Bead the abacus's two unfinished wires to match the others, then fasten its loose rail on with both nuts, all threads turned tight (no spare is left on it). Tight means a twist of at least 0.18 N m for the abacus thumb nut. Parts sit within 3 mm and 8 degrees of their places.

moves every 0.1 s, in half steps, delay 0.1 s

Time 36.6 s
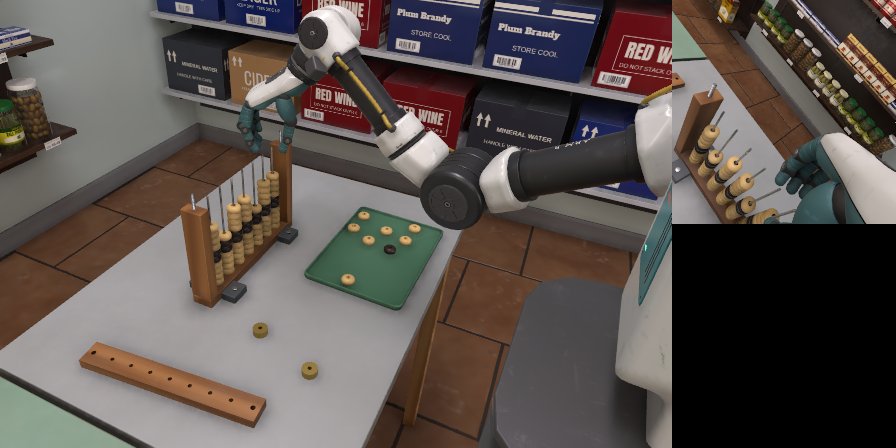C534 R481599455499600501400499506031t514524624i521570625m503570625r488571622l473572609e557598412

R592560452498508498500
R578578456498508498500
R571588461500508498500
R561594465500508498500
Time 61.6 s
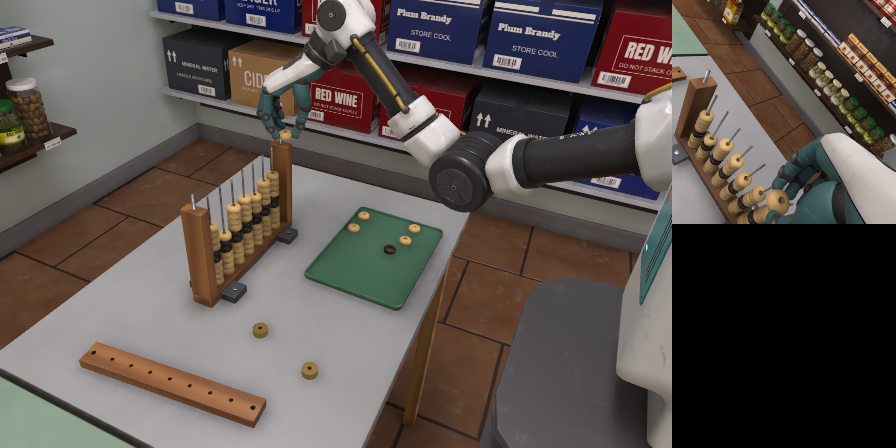C534 R480595464500600499400500502018t514530624i522563626m504563625r487557621l472560609e554587420

R445534482t502510498
R476536491
R498524498
hold
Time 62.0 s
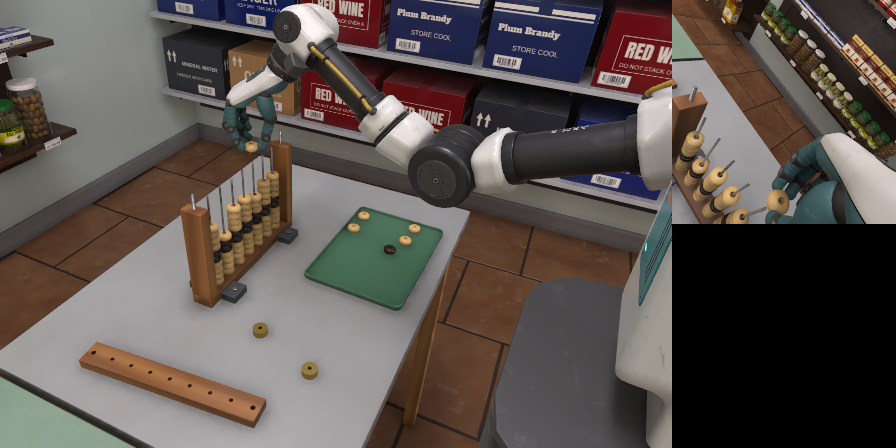C534 R468601461501600500400501502018t515530624i522563626m504563625r487557621l472560609e547583414

R502498498
hold
hold
R502508498
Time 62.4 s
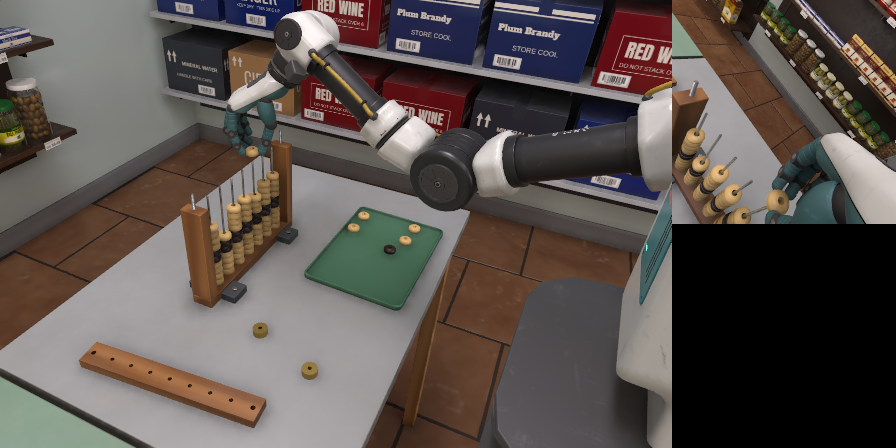C534 R468602461500600500400500502018t515530624i522563626m504563625r487557621l472560609e547584414

R502518498
R502524500
R500520498
R500524498
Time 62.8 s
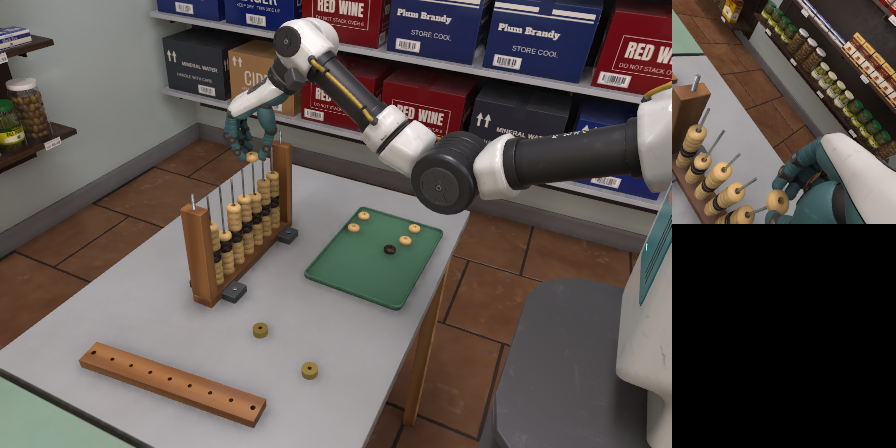C534 R468606461500600500400500502018t515530624i522563626m504563625r487557621l472560609e548586414

R501532496
R501548496
R502562498t501508498i499494498m500498499
R502560498t500503500i500498500m500499500
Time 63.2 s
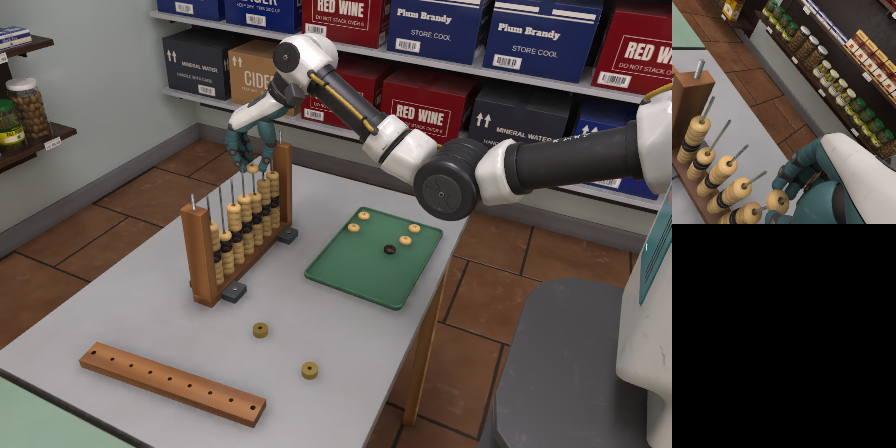C534 R468612461500600500400500502018t515530624i522563626m504563625r487557621l472560609e549588413

R502548498t500499500i500501500m500501500r500501500l500501500
R502522498t500497500i500503500m500503500r500504500l500504500
Rt500495500i500505500m500505500r500506500l500506500
R501496496t500494500i500507500m500507500r500509500l500511500
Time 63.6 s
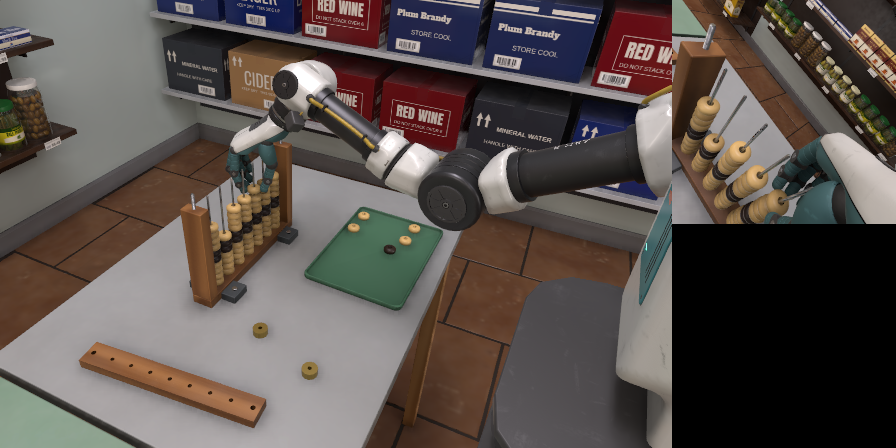C534 R468622461500600500400500502021t515528625i522565626m504564625r487559621l472561609e551591412

Rt500497500i500504500m500504500r500509500
Rl500506500
hold
R502494498
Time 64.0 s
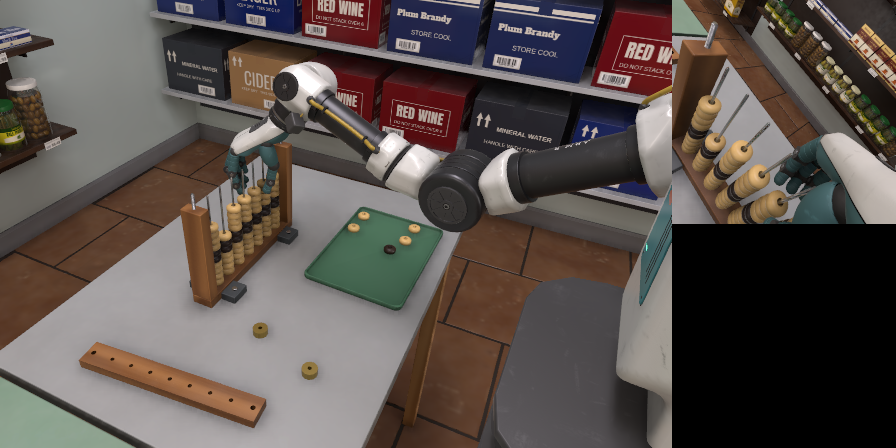C534 R468622461500600500400500502031t515524625i521570626m504570625r487569621l472571609e551591412

R502480498
R500462498
R500432498
R501408496
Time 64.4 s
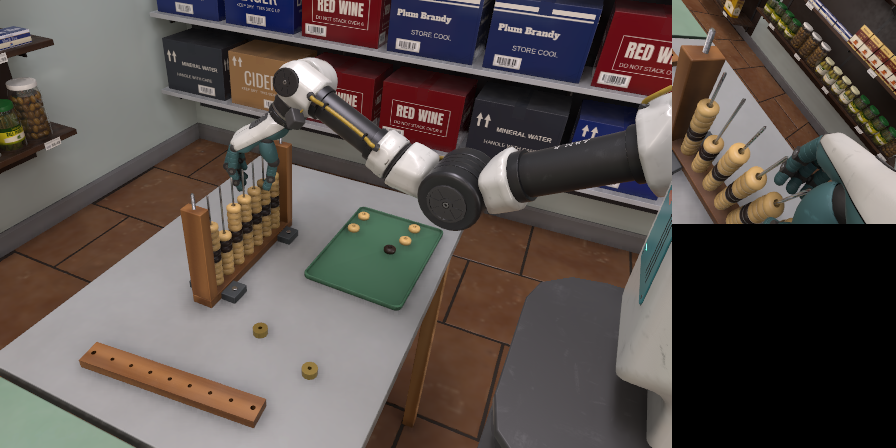C534 R468619461500600500400500502031t515524625i521570626m504570625r487570621l472572610e550590412

R502388498
R510390499
R541412504500498500500
R578448507500494498500
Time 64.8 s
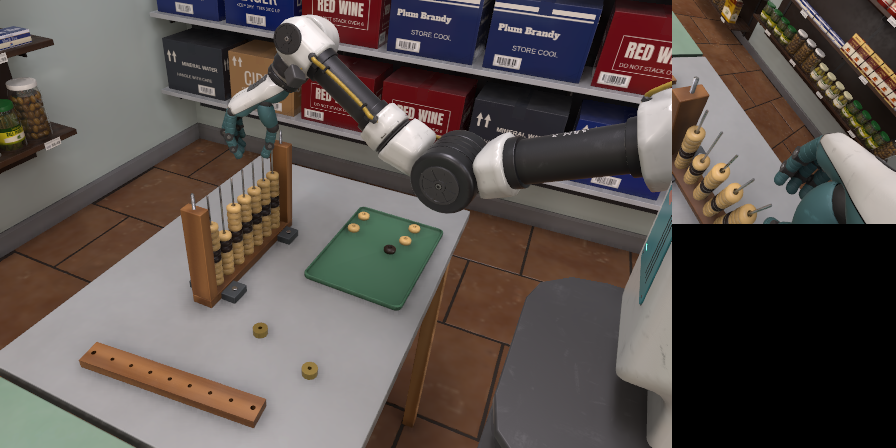C534 R469601461500600500400500502031t515524625i521570626m504570625r487570621l472572610e547584415

R607482511500492498500
R617502513500490500500
R617520513498490500500
R613532512498490498500
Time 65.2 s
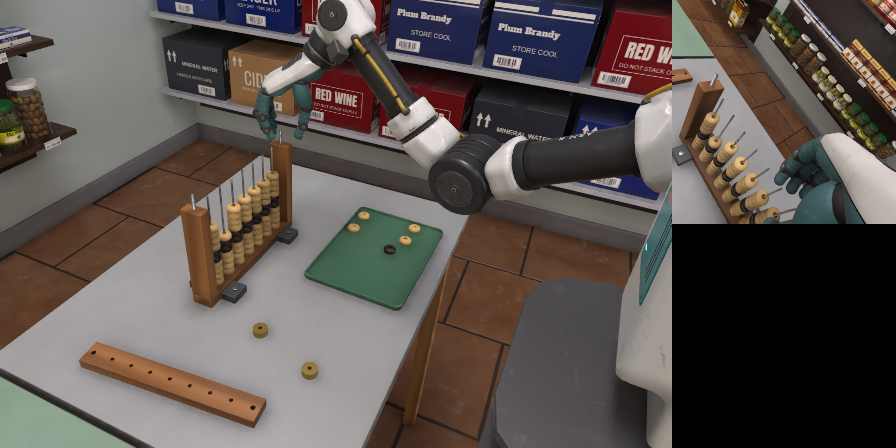C534 R486595463500600501400500498031t515524625i521570626m504570625r487570621l472572610e558591422

R607546511498490498500
R600556509500490500500
R594568508500490500500
R590574509500490500500
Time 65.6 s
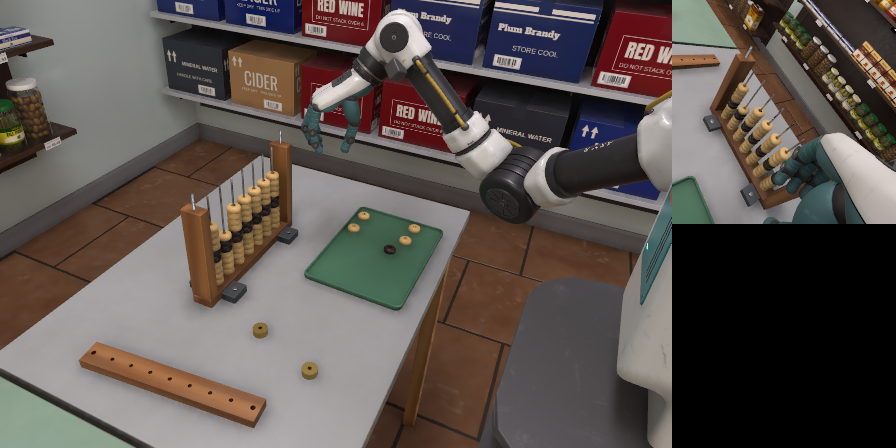C534 R506603466500600500400500491031t515524625i521570626m504570625r487570621l472572610e583599431

R588576509498490498500
R586576510498490500500
R586576510500490500500
R584576508500490500500
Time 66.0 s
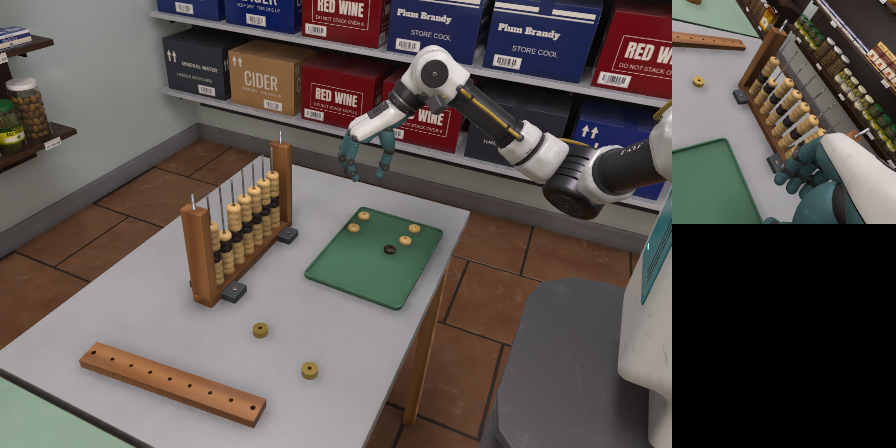C534 R525620469500600500401500484031t515524625i521570626m504570625r487570621l472572610e617596437

R584578508500490500500
R578580509500492500500
R562586507500492500500
R543588504500492500500
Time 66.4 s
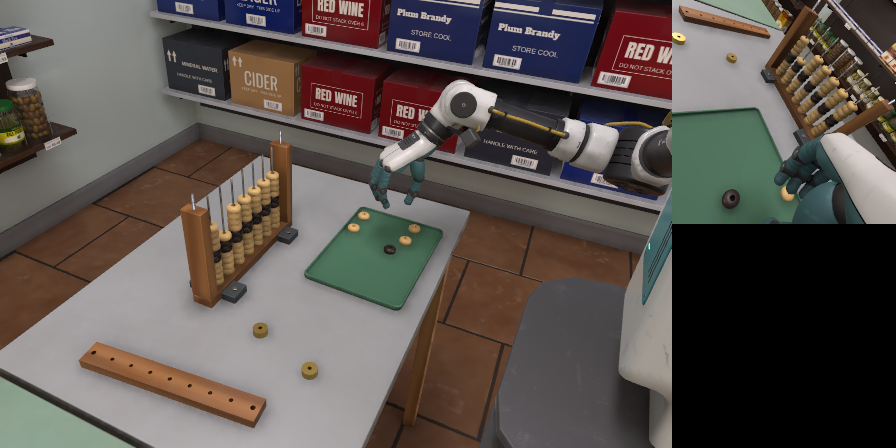C534 R539634470500600500402500478031t515524625i521570626m504570625r487570621l472572610e632588439

R522574499500492500500
R510552499
R502526498
hold
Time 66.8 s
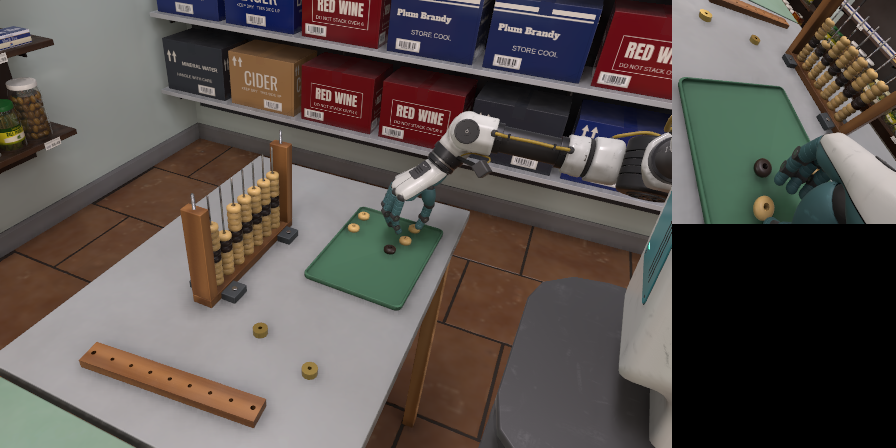C534 R545649471500600500404500473031t515524625i521570626m504570625r487570621l472572610e633593435

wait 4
R498496498
hold
hold
hold
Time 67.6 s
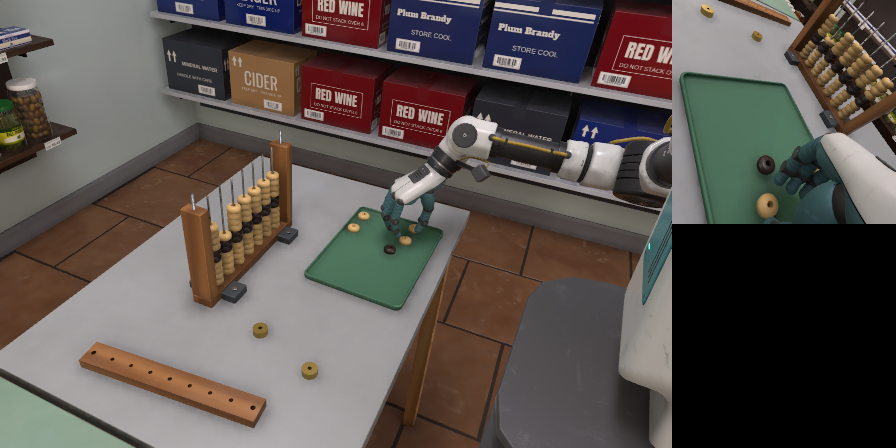C534 R545650471500600500404500474031t515524625i521570626m504570625r487570621l472572610e633594435

R498508498
R498520498
R498528498498498502500
R500526498
R500516498
